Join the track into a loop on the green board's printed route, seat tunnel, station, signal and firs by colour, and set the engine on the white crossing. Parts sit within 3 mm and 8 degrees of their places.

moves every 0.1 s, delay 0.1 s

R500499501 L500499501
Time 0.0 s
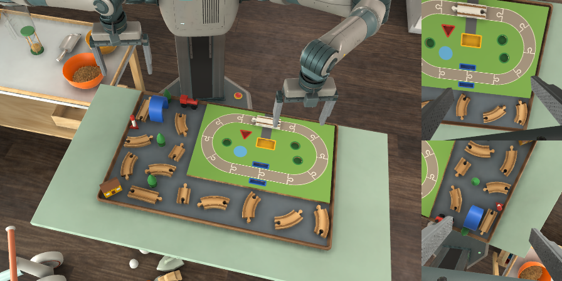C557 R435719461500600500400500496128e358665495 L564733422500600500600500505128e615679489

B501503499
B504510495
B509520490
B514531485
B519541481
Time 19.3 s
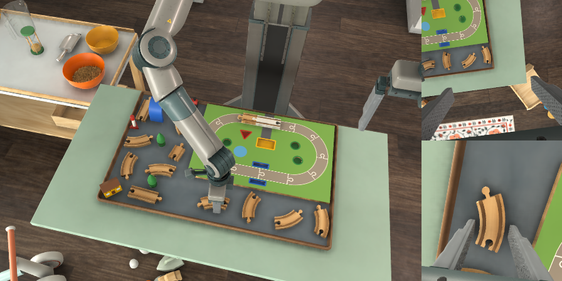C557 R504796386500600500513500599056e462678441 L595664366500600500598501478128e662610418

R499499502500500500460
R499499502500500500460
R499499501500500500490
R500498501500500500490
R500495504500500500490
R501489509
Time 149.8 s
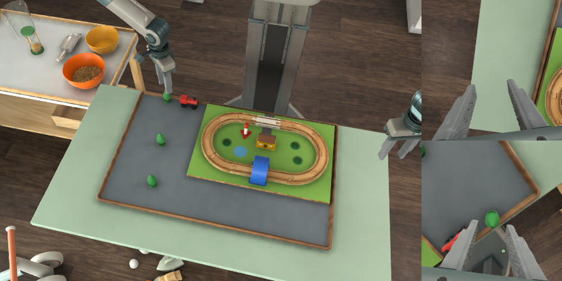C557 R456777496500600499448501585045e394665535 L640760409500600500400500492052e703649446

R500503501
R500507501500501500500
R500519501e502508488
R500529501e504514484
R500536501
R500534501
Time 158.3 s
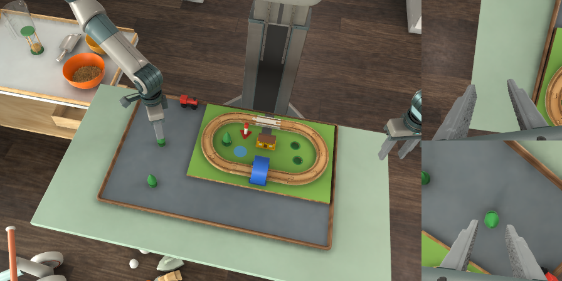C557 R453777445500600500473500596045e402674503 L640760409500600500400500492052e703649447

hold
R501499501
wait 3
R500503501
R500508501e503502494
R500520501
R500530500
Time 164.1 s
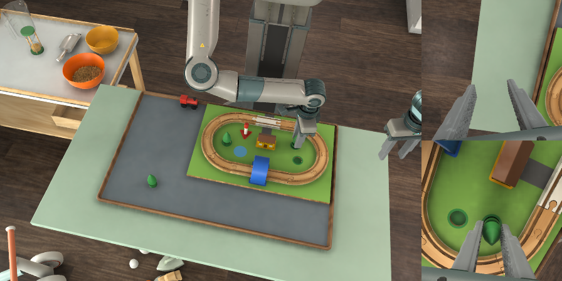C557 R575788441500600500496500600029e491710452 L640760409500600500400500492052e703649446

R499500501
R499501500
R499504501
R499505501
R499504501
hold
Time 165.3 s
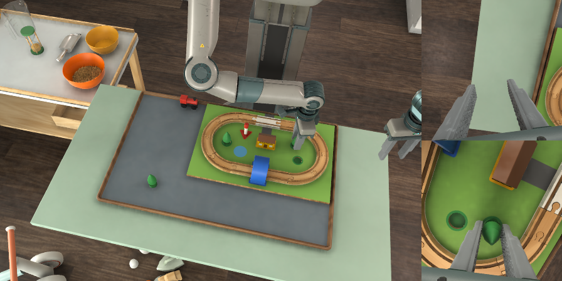C557 R575790441500600500496500600042e491711453 L640760409500600500400500492052e703649446

hold
R500499501
R500496501
R499489501
R496475500
R491461499
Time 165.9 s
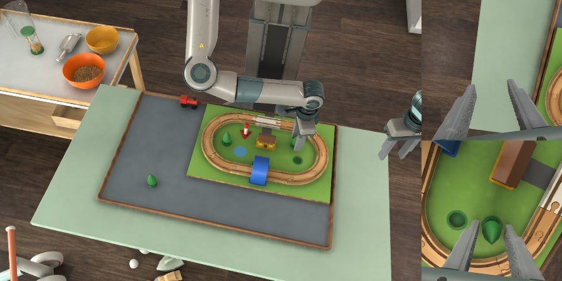C557 R575788441501600500496500600042e490710452 L640760409500600500400499492052e703649446

R478452495
R463451491500500500504
R444461486
R431474482
R423487481
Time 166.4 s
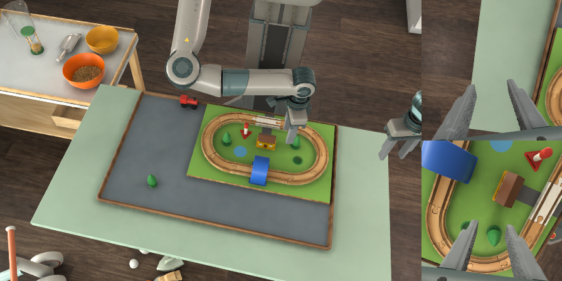C557 R559771436501600500496501600046e474700448 L640760409499600500400499492052e703649446

R420494480
R419498479
R419499479
R419499479500500501500
R419499479
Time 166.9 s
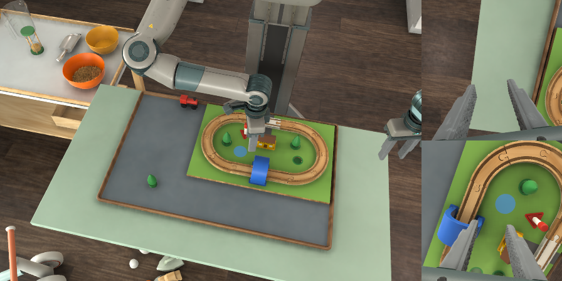C557 R525769426501600500496500600046e446692456 L640760409499600500400499492052e703649447

R419500479
R419499479
R419499479
R419499479
R419499479
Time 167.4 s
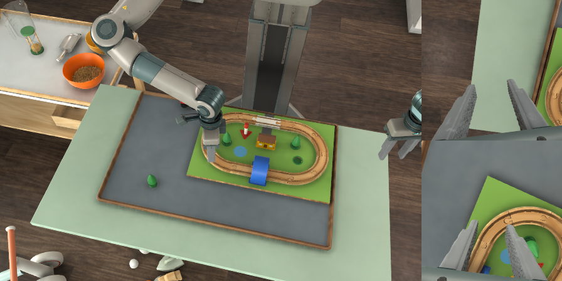C557 R492769416501600500496500600046e426684468 L640760409500600500400499492052e703649447

R419500479
R420502479
R422505480
R430512482
R441518486
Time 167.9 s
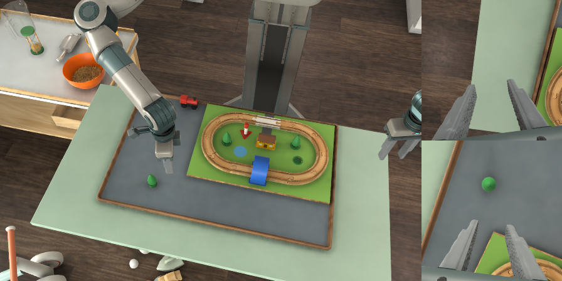C557 R459771407501600500496500600046e417679477 L640760409500600500400500492052e703649447

R459518490
R475513495
R489506497
R496502500
hold
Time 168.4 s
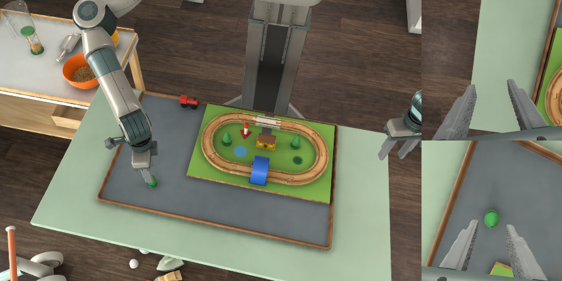C557 R448776404500600500496500600046e417680478 L640760409500600500400500492052e703649447

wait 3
R501500501
hold
hold
R501502501
R501507501
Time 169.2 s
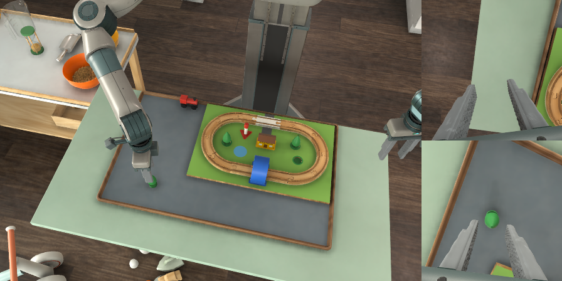C557 R449777404500600500496500600046e417680478 L640760409500600500400500492052e703649447

R500519501
R500530501
R500536502
R500534502
R500525501
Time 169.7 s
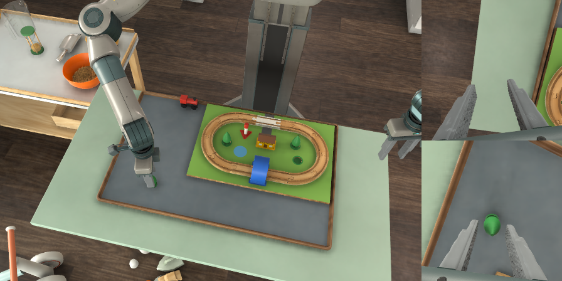C557 R449788404500600500496500600046e421686477 L640760409500600500400500492052e703649447

R500514501
hold
R500501501500500500494
hold
R500499501500500500494
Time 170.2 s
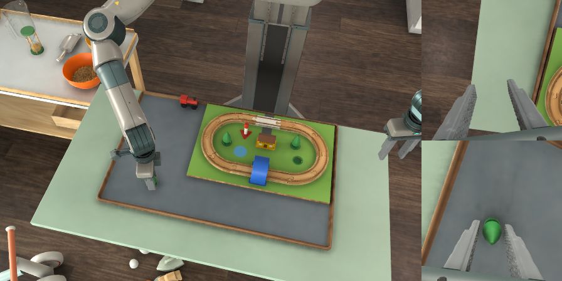C557 R449792404500600500496500600040e422688476 L640760409500600500400500492052e703649447

hold
R499499501500500500494
hold
R500499501500500500494
R500499501
hold
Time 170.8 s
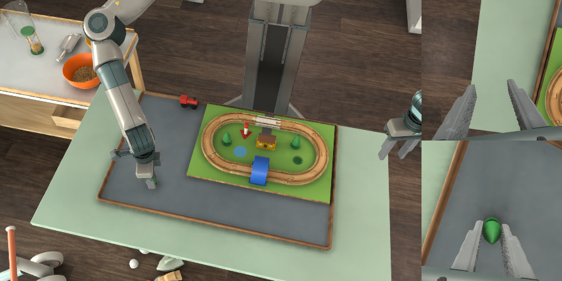C557 R449792404500600500496500600029e422688476 L640760409500600500400500492052e703649447

R501496501
R504491502
R514477503
R526463505
R544448507
R559440510
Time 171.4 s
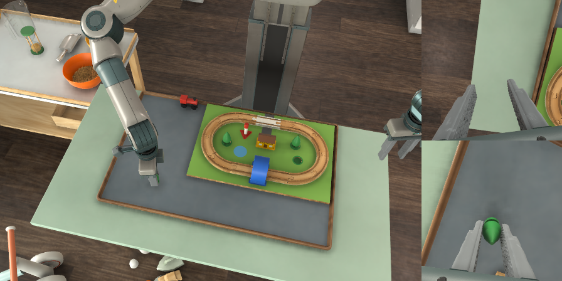C557 R454784404500600500496500600029e420684476 L640760409500600500400500492052e703649447

R571445512
R576455513
R579472514
R579485514
R580494514
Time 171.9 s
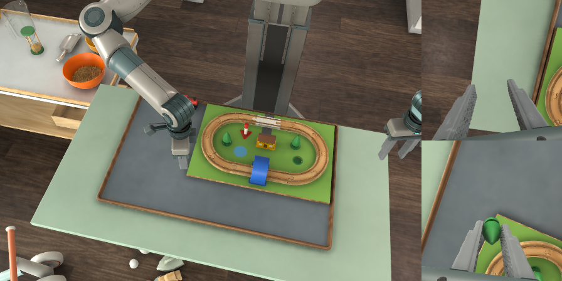C557 R484765409500600500496500600029e426681467 L640760409500600500400500492052e703649447

R579498514e542513467
R579499514
R579499514
R579499513
R579499513
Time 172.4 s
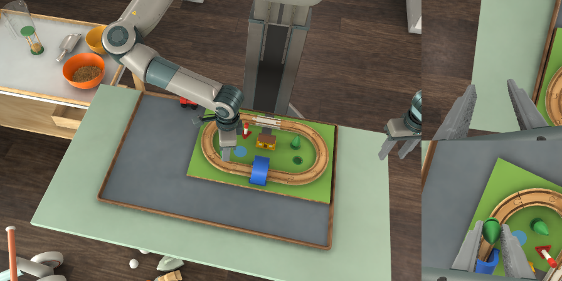C557 R517765415500600500496500600029e445687454 L640760409500600500400500492052e703649447

R578499513
R578500513
R578502513
R578506514
R575516513
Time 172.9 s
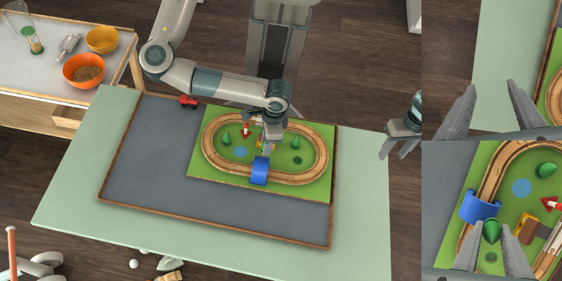C557 R550765421500600501496499600029e472693445 L640760409500600500400500492052e703649447

R568526512
R553538510
R538544508
R521544504
R509538502
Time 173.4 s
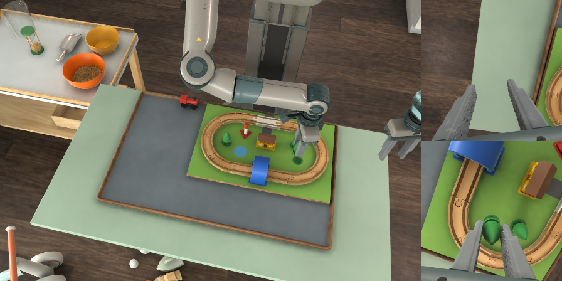C557 R574779425499600501496499600029e493702446 L640760409499600500400499492052e703649446

R502527502
R500515501
R500506501
hold
hold
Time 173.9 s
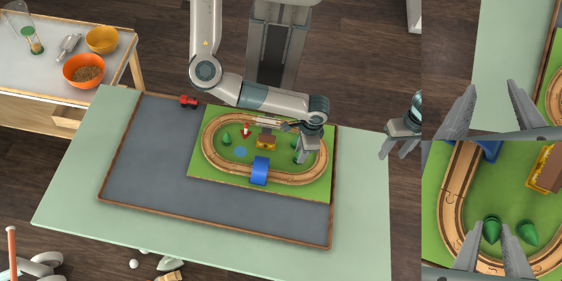C557 R576788425500600500496500600029e495705448 L640760409500600500400500492052e703649446

hold
hold
hold
R498499501
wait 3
R500499502
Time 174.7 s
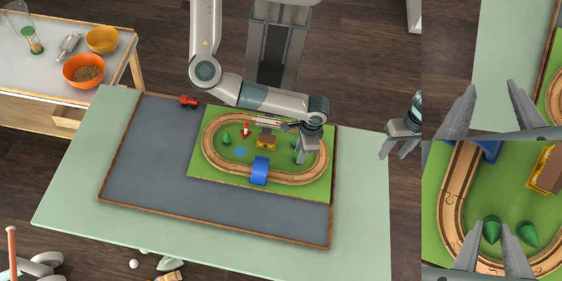C557 R575788425500600500496500600029e495705448 L640760409500600500400500492052e703649446

hold
R501502502
R500504501
R500504501
R499502501499500500500
hold
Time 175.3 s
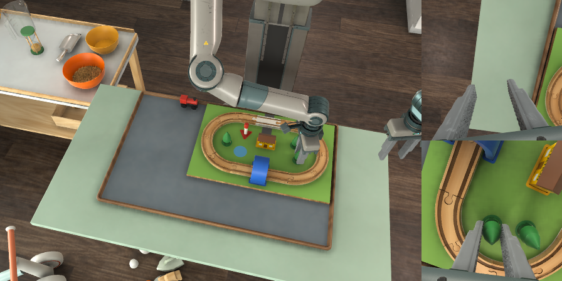C557 R575790425500600500496500600029e495705448 L640760409500600500400500492052e703649446

hold
hold
R500500501
R500502501500500501513
hold
hold
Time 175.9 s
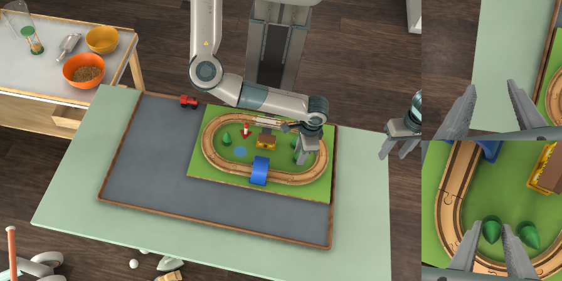C557 R576790425500600500496500600042e496706448 L640760409500600500400500492052e703649446

hold
hold
R499495501
R499489501
R499475501
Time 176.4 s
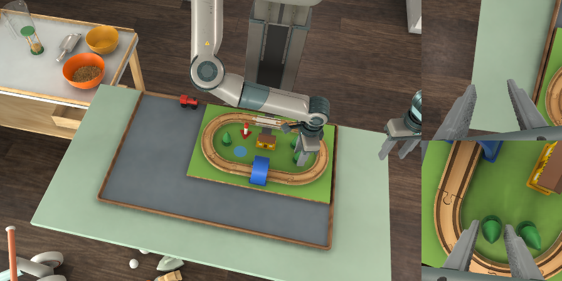C557 R576790425499600500496500600042e496705448 L640760409500600500400500492052e703649446

R498463501
R494457504
R488460509500501500500
R474472518500502500500
R459485528501503500500
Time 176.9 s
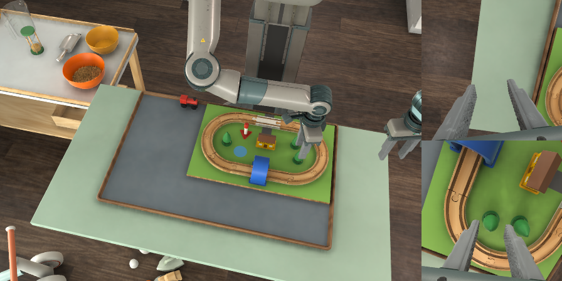C557 R573776427499600499497501600042e489699445 L640760409499600500400499492052e703649446

R445494537501504500500e443507516
R436498542501505500500
R431499546500505500500
R430499547500505500500
R430500548501505500500
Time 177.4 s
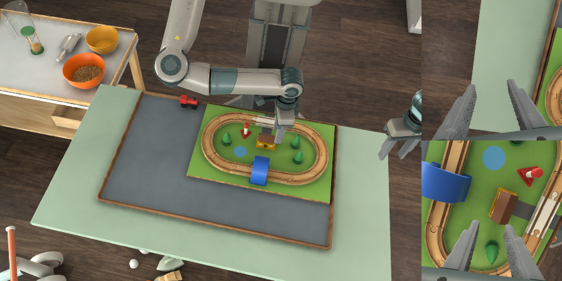C557 R549773442500600499503501600042e462702454 L640760409500600500400499492052e703649447

R430500547501505500500
R430500547501505500500
R430500547501505500500
R430500548501505501500
R429499547501505501500
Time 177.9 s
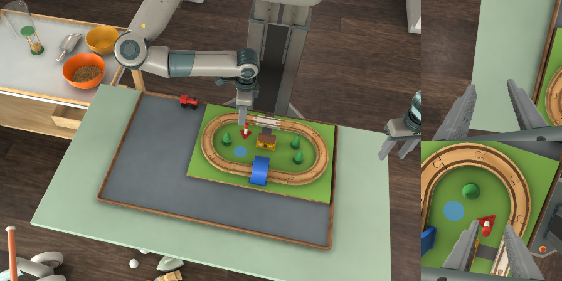C557 R520773460501600500510500599042e433700473 L640760409499600500400499492052e703649447

R430499547500505501500
R430500547500505500500e440471570
R430503547500505500500e444466575
R432506546500504500500e451463576
R439513541501504500500e462467570
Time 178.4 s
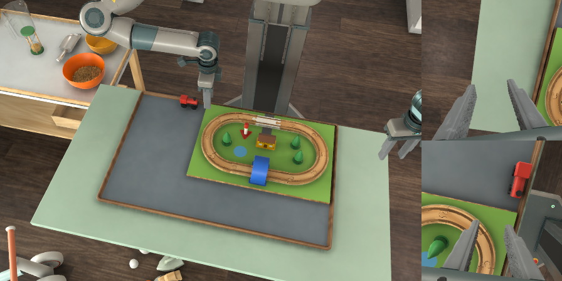C557 R491774479500600500517500598042e408688502 L640760409499600500400499492052e703649447

R449518534500503500500e474473558
R465518524
R479514515500501500500
R491508507
hold
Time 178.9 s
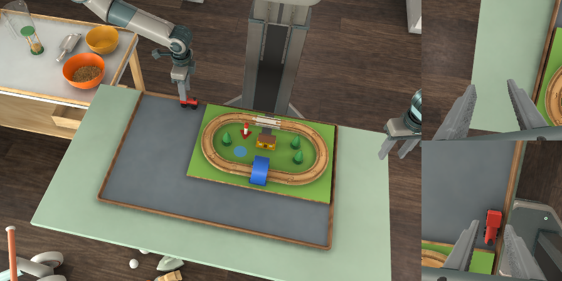C557 R473780490501600500521500598042e400680519 L640760409500600500400500492052e703649446

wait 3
R500499501
R501499501
hold
hold
R501502500
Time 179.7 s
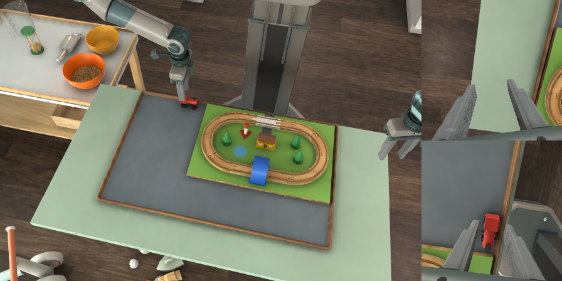C557 R473781490500600500521500598042e400681519 L640760409500600500400500492052e703649446

R501505500500501500500
R501512501
R500518501
R500521501
R500520501
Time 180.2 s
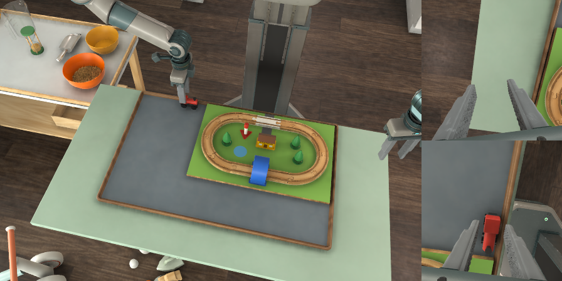C557 R473786490500600500522500598042e401683519 L640760409500600500400500492052e703649447

R500514501
R500508501
R500503501
R500501501500500500494
hold
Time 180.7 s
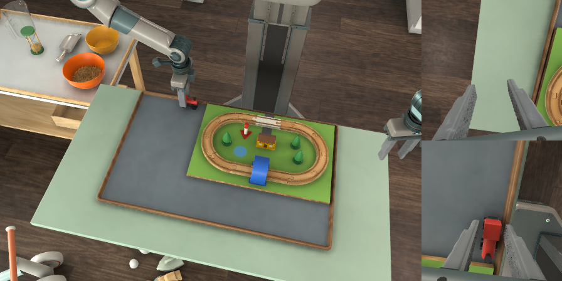C557 R473790490500600500522500598037e402685518 L640760409500600500400500492052e703649447

R500499501500500501494
hold
R500499501499500500494
hold
R500500501500500500494
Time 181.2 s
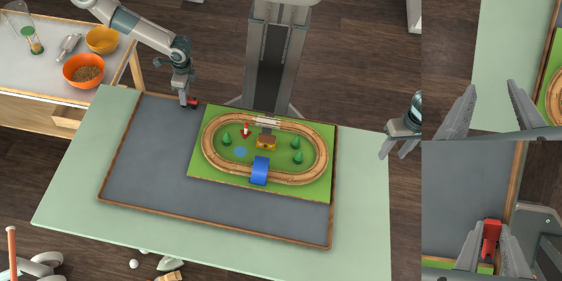C557 R473790490500600500522500598026e402686518 L640760409500600500400500492052e703649447

hold
R500499500
R501495500500498500500
R505489499500494500500
R514478497499485500500
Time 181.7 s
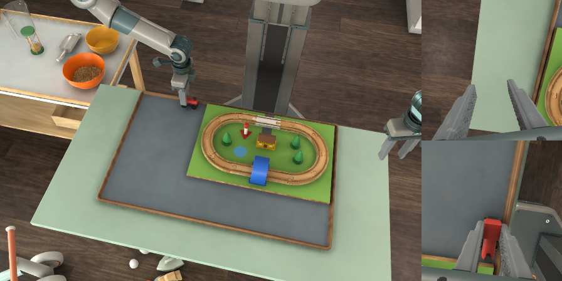C557 R474789490500600500519500598025e402685518 L640760409500600500400500492052e703649447

R524469494500474500500
R536470489500462500500e512503456
R545478486500453500500e521509440
R550488484500447500500
R553495484500444500500
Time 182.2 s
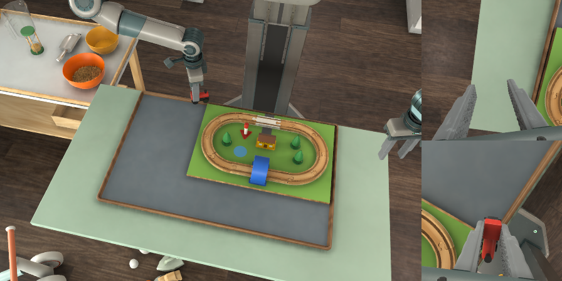C557 R488779486500600499467501594025e408688500 L640760409500600500400500492052e703649446

R553498484500443500500
R553499485500442500500e549507425
R553499485500442500500
R553499484500443500500
R553499483500443500500
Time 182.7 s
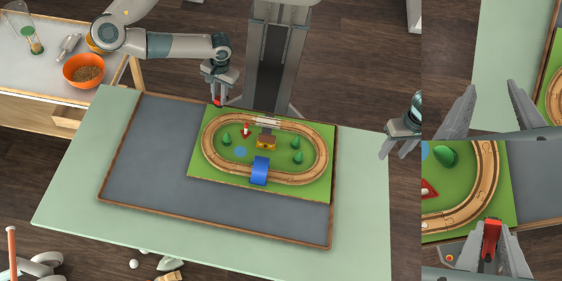C557 R511779479500600500408500539025e429691470 L640760409500600500400500492052e703649447

R553499484500443500500
R553499484500443500500
R553499484500443500500
R552498484500443500500e571472449
R552499484500443500500
